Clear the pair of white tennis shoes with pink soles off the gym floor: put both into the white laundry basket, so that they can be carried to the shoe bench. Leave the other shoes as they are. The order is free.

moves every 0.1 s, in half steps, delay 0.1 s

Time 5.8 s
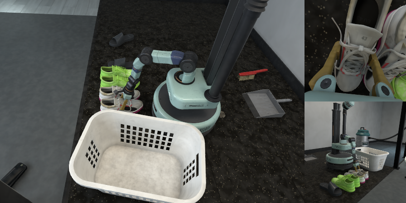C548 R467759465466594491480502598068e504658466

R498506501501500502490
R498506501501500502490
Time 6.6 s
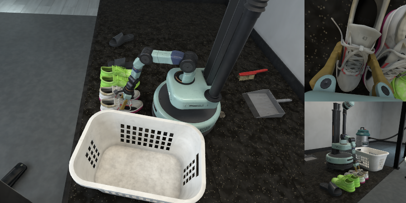C548 R467759465466594491480503598061e504658466

hold
R497488499
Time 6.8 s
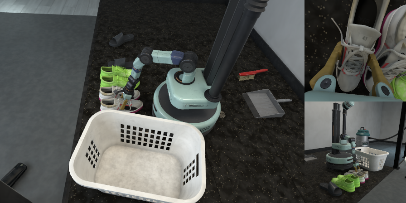C548 R467759465466594491480503598061e504658466

R497470499501500502500
R498442494498500501500
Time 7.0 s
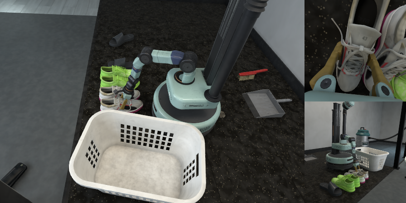C548 R467757465466594491480502598061e504655466

R499424488496500501500
R500408478494500502500
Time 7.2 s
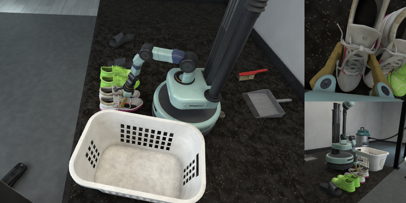C548 R466749464466594490481503598061e504647465

R501398470491498501500
R503394462489498502500
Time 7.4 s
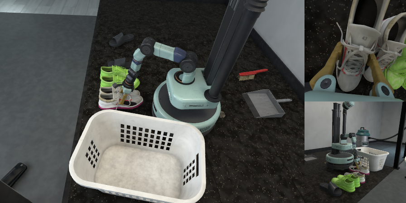C548 R466738461465593488480505598061e506637464

R504396456487498502500
R503400452487498502500
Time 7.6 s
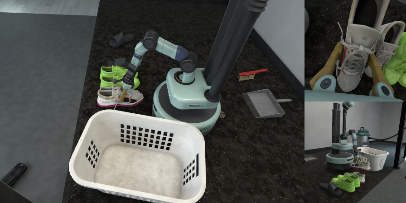C548 R467727457465592484480509598061e509628462

R505402448489498502500
R507402444491498501500
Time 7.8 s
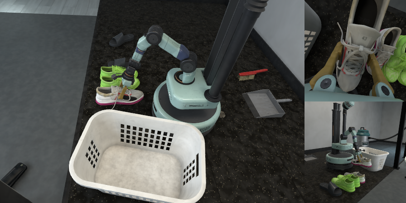C548 R467717451464591481479512597061e514620459

R511404442491498501500
R513408438491496501500
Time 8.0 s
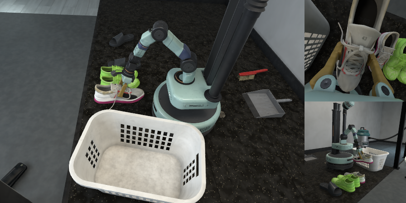C548 R468707446464591478479515597061e519613456

R514412432493496500500
R518418424494496499500
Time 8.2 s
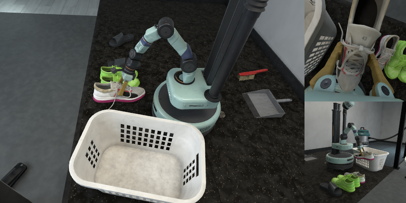C548 R469697439464590476477517596061e525608453

R522426419494496499500
R525436413
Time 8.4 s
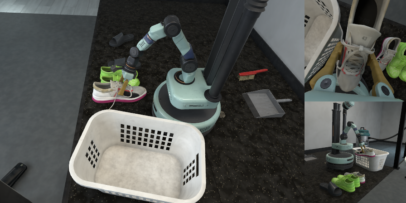C548 R471689430465590474476518595061e531604450

R527446406496496498500
R530456399498494497500
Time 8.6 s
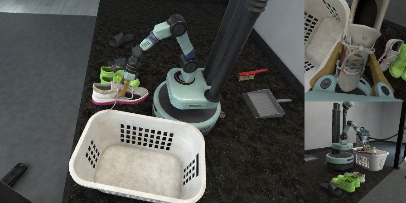C548 R474684421466590473475519595061e535603447

R532466395498492497500
R536478393498492497500
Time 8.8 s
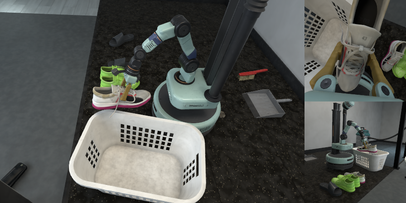C548 R477680410468591473473519595061e537602444

R537488395498492497500
R539500398498492497500
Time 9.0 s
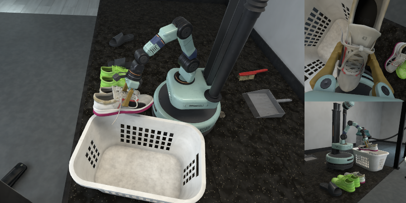C548 R481679399469591472471519594061e537603440

R541508404499492496500
R537516416501494497500
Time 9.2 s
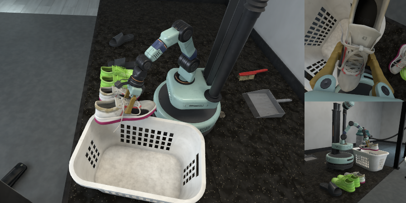C548 R485680389471591472469519593061e537605435

R532520430502494499500
R527520445500494500500
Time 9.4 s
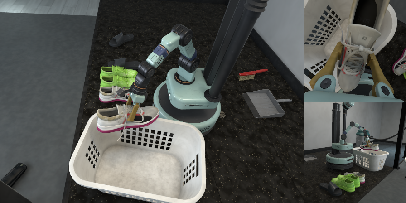C548 R488682381472592472467518593061e536607431

R523518460500496500500
R514512478
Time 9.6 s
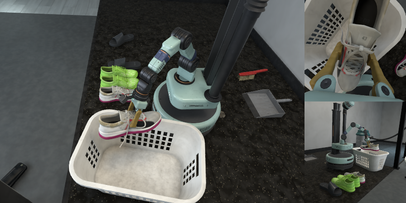C548 R490684377473592472466518592061e536608428

hold
hold
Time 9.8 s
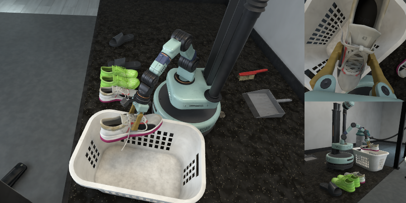C548 R491684376473592472466518592061e536608427

hold
hold
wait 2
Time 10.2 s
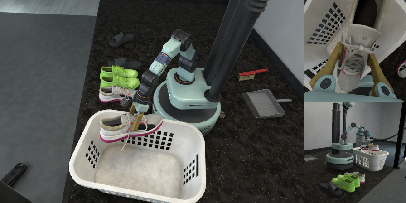C548 R491684376473592472466518592061e536608428

R509510484500498500500
R516526467501496502500
